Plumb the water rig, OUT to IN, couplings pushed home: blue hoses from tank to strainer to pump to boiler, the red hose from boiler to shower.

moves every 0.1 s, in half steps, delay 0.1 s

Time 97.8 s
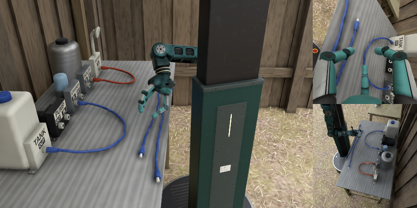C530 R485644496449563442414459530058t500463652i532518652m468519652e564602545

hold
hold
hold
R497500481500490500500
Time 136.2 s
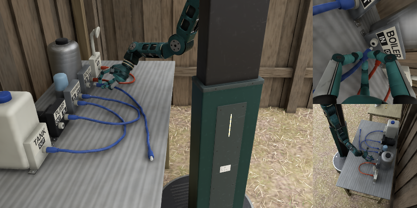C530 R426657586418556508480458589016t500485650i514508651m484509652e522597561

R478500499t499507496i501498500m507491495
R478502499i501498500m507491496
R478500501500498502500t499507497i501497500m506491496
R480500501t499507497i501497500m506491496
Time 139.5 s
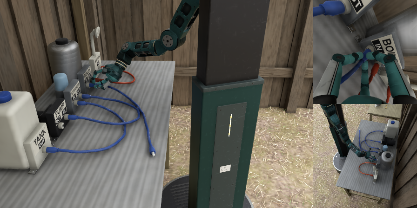C530 R418656587417555507480458589013t500486650i511506649m484509651e514593564

R498500500t500499500i501501500m499501500
R498498500t500498500i502501500m499501500
R500496500t500498500i502501500m499501500
R502494500t500493500i506504501m496503500
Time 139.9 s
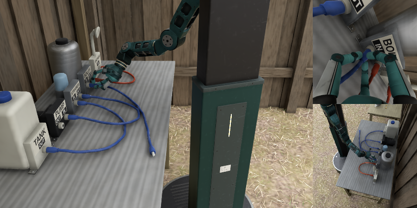C530 R418656586417556507480459589018t500483650i512507649m482511652e514593564

Rt500487501i513507502m489506500
Rt500483502i517510503m486508501
Rt500487502m490506501
Ri508505501
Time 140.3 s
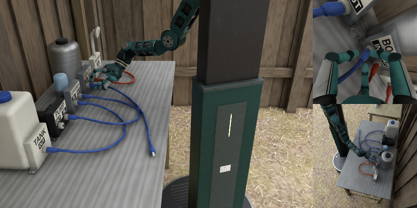C530 R418656586417556507480458589051t500466652i528516652m469518652e515594564

hold
R500496500t500498500
R506482501
R513466496500498500500
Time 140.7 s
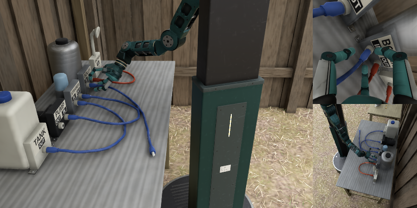C530 R418655587417556507480458589057t500463652i532518652m468519653e515594564

R524454477500492500500
R535452457502482500500
R544470436502472500500
R549490423502466500500
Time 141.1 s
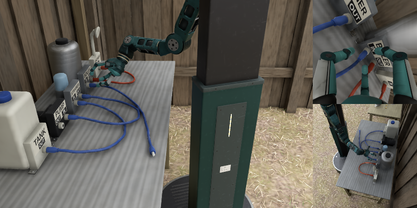C530 R426645578417556498469458585058t500462652i532518652m468519653e523598559

R550498415502462502500
R550500411502460502500
R553500409502462502500
R553500409502462502500
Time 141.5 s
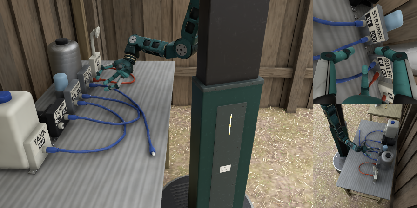C530 R435645561420555478450456574058t500462652i532518652m468519653e531601552

R553498409501462504500
R551498407501462504500
R551500407501464504500
R551500407499464506500
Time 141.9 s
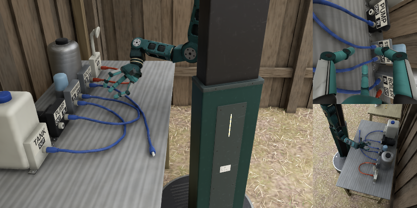C530 R448645538428554456431453555058t500462652i532518652m468519653e538602547

R553500407499464506500
R553500409501464506500
R553500407501464506500
R553500407501464506500
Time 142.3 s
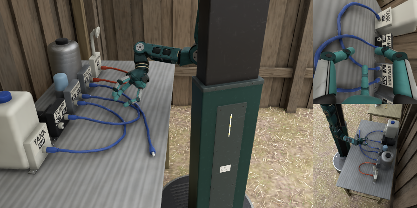C530 R460645517440551439421449535058t500462652i532518652m468519653e545603543

R551498407503464507500
R551498407503464509500
R551500407503462507500
R551498409505462507500
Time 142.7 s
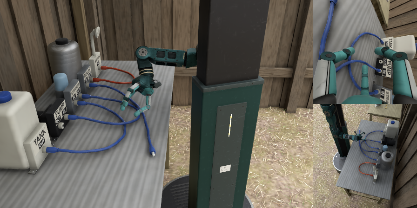C530 R470645499453550427418445515058t500462652i532518652m468519653e549603542

R548498412505462505500
R545498418508464503500
R542498424510464502500
R539498429510464498500
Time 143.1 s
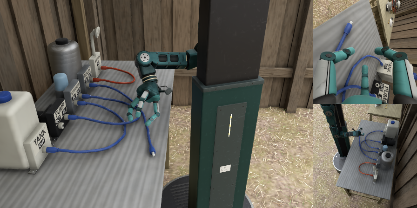C530 R481644481472553420419442490058t500462652i532518652m468519653e546603542

R534500435511466496500
R531506442513466494500
R525524457513468492500
R516540472514474490500
